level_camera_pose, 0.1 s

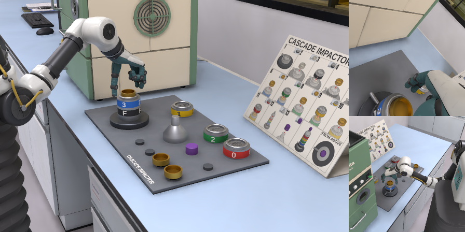R -142 458 1298, 0 100 0, 66 0 75, 86, tips 15 -4 124, 24 98 126, 6 98 125, -10 41 63, -21 39 59. Base. Camera 581, 0 39 92, 100 0 0
R464614574500600500566500575086t500500500i500500500m500500500r500500500l500500500 B500500500

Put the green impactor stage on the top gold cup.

R468611573500600501566500575086r500500502
